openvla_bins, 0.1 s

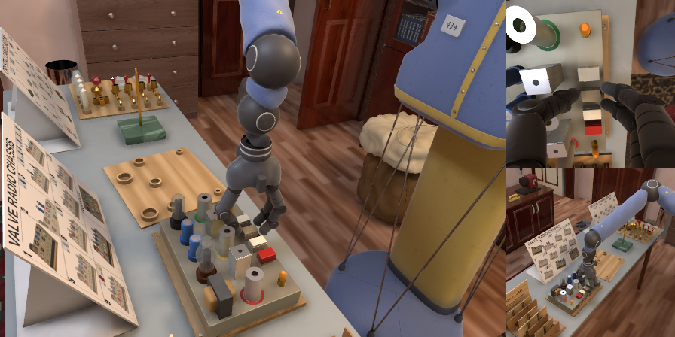R -8 121 843, -7 83 55, 94 -13 32, 34, tips 0 -29 176, 15 26 178, -15 28 178. Base. Camera 651, 8 -83 -55

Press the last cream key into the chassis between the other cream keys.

128 126 126 128 128 128 60 128 127 128 128 128 128 128 128 128 128 128 128
